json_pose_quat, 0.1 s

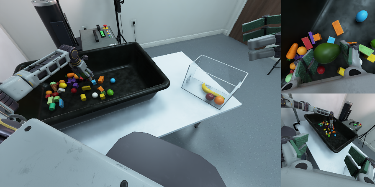R 510 -91 550, -1 85 -52, 100 -1 -4, 112. L 557 683 122, 25 12 -96, 13 -99 -9, 78. Camera 97 34 705, 60 27 -75, 41 -91 0
{"right": {"position": [0.510, -0.091, 0.550], "rotation": [0.356, -0.628, -0.606, -0.334], "gripper": 0.112}, "left": {"position": [0.557, 0.683, 0.122], "rotation": [0.054, -0.988, -0.060, -0.129], "gripper": 0.078}}

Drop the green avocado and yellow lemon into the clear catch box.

{"left": {"position": [0.558, 0.681, 0.125], "gripper": 0.068}}
